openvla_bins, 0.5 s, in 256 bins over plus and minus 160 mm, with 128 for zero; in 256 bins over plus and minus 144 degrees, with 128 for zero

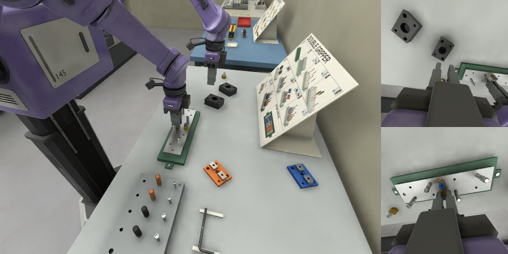R -48 -15 628, 0 73 68, -23 66 -71, 12. L 86 -190 718, 0 74 68, -27 65 -71, 19. Base. Camera 471, 0 -73 -68

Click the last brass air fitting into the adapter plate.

128 127 126 128 128 128 0 128 128 128 128 128 128 52 128 128 128
